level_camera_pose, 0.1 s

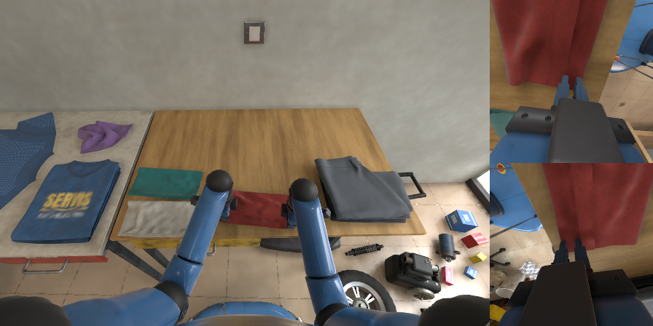R 165 756 321, 0 100 1, 9 -1 100, 16. L -72 756 350, 1 100 0, -8 0 -100, 14. Base. Head 0 52. Camera 1577, 0 78 62, 100 0 0
R541689330500600501509499600016 L482689337501600500492500400014 B500500500 E500500

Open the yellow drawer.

R541689328500600500509500600016 L482689335501600500492500400017 E499500
